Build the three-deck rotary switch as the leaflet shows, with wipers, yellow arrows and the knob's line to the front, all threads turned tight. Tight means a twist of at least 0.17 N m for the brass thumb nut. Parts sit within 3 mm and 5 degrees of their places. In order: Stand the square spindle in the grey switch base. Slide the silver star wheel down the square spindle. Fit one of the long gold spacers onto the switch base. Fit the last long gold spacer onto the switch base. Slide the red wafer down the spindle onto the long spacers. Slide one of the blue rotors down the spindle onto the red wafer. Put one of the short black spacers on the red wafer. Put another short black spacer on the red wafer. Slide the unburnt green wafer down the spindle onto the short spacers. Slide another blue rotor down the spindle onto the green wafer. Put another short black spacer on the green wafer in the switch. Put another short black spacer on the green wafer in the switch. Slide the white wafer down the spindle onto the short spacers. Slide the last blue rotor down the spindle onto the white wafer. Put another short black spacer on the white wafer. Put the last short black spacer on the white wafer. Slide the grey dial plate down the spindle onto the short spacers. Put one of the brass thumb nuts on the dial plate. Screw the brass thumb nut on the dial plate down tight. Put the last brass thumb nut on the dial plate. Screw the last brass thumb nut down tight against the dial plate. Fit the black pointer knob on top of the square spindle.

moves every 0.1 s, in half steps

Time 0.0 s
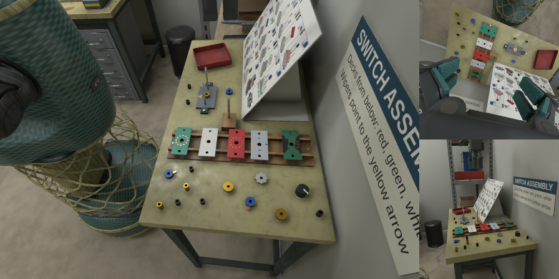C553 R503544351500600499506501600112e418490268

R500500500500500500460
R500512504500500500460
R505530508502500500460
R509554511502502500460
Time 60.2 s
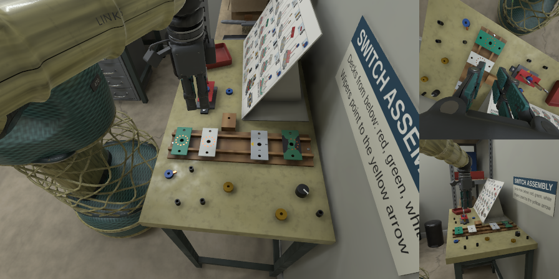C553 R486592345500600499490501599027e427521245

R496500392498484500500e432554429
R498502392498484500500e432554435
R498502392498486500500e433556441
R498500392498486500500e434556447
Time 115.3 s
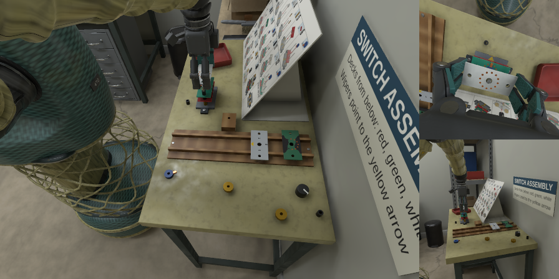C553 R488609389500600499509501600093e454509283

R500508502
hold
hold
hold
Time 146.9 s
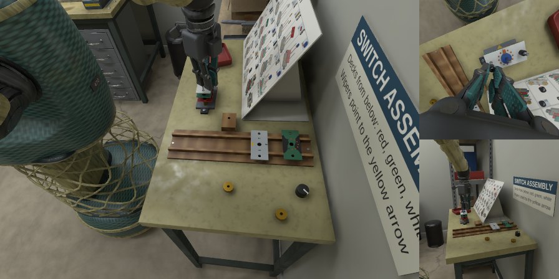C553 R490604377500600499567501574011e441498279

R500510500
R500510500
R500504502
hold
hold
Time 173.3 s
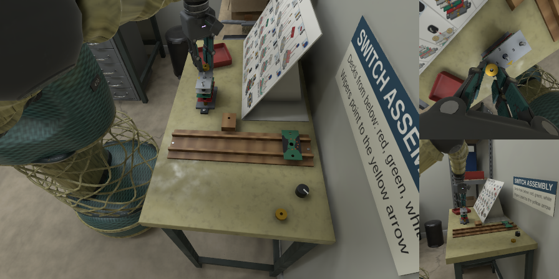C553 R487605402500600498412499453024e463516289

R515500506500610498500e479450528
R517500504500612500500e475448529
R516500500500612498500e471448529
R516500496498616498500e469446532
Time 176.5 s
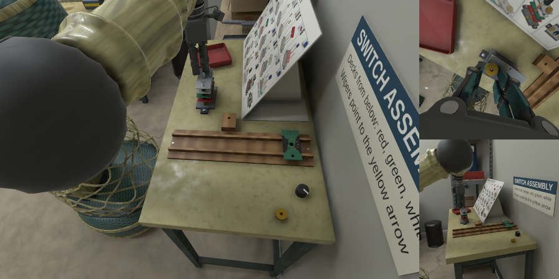C553 R485605397500600499518499402029e468532280

R502500496500468502485
R500500504500520500500
R499500512500568500500e496472517
R500500516498596500500e494462523
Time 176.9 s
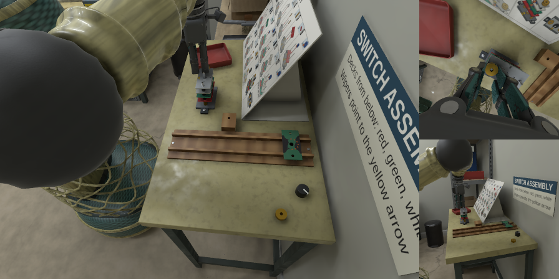C553 R485605398500600499500499400024e468531281

R502500516498604500500e491456527
R506500515498606498500e489454527
R508500515498606498500e489454527
R509500513500608500500e485452528
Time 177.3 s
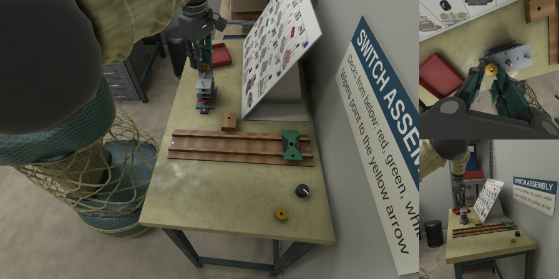C553 R486605401500600499427499431024e466522286

R513500511500608500500e483452528
R515500508498610498500e481450530
R515500506498610498500e479450530
R516500502498610498500e477450529
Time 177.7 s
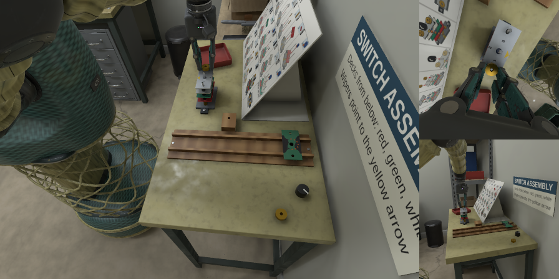C553 R489605402500600499400500498024e461511292

R516500500500612498500e473446529
R516500496500616498500e467444530
R513500493500616498500e463442532
R511500491498616498500e460440537
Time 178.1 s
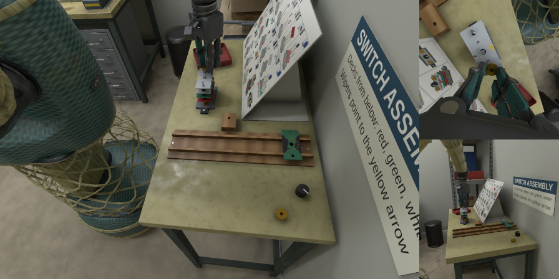C553 R492605400499600499443500582024e455499298

R507500489498616498500e456438541
R505500487498616498500e453438545
R501500488498618498500e449436552
R499500488498616498500e446436560
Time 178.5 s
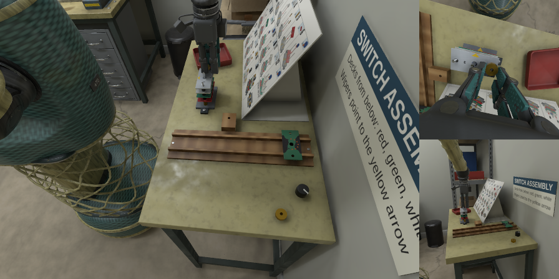C553 R493605397499600500528501596024e445487307

R497500494498582498500e459454549
R500500500498532498510
R503500508498472500506
R504500516500418500500e542542463
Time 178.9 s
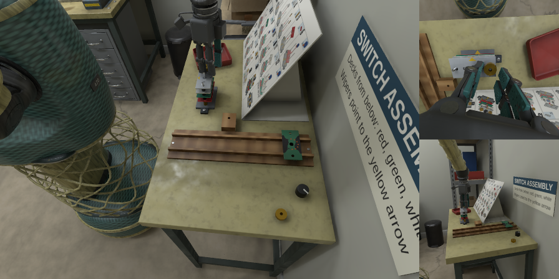C553 R493605397500600498534502594031e441482311

R502500516500390502500e553560448
R502500516500384502500e551562452
R496502517500382500500e548562459
R492500515502382500500e542558461
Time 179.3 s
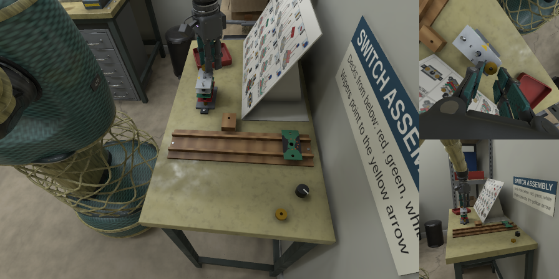C553 R492605401500600498448501586030e452495301

R489500511502384500500e538558466
R487500509500384500500e537558468
R483502508500386502500e533556472
R483500506500388502500e527550473
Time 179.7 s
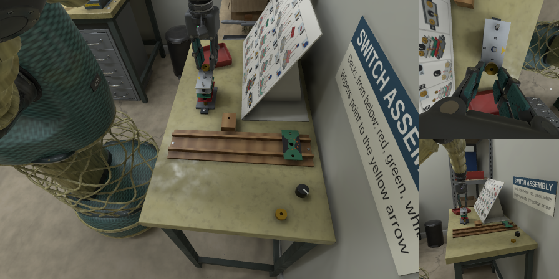C553 R490605402500600498403500525030e460508294

R484500502502388500500e525550473
R485500496502390500500e521550472
R485500494500390502500e519550474
R487500491500392502500e517548474
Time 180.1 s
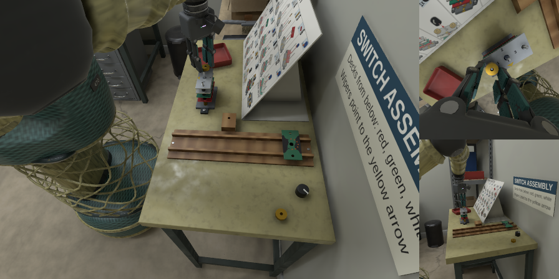C553 R486605402500600499424499436030e465519288

R491500489500394500500e515546474
R493502487500394500500e513546474
R494502487500394500500e511546475
R496500486500396502500e510544477
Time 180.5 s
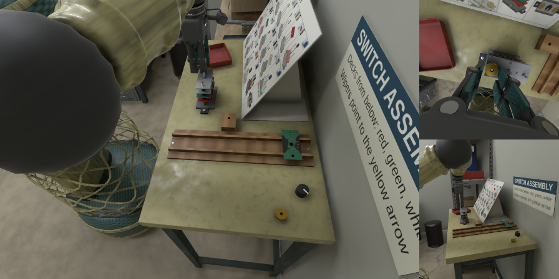C553 R485605399500600499494499400030e467529282

R500500486500402502500e508540479
R501500490500434500500e504526485
R500500498500474500500
hold
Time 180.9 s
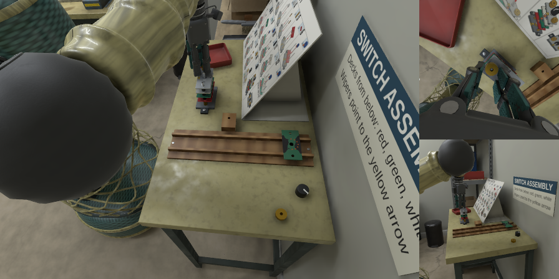C553 R485605397500600499533499406030e469535279

hold
R499500506500544500484
R499500512500586500500e492464517
R500498516498602500500e492460521
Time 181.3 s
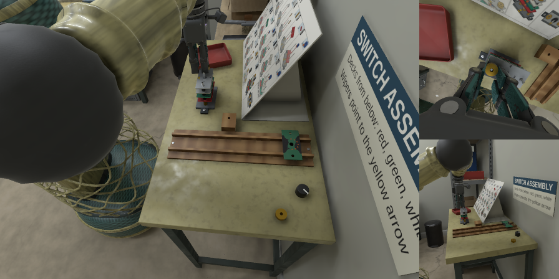C553 R485605399500600499492499400023e468530281

R502500516500606500500e491458525
R506500515500606498500e489456525
R508500515498604498500e489456527
R511500513500606500500e487456528
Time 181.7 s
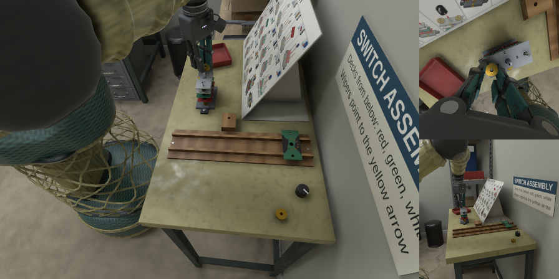C553 R486606401500600499422499437022e466521287

R513500511500610500500e483452526
R515500508500610498500e481450528
R515500504498610498500e477450529
R516500502498612498500e475448529
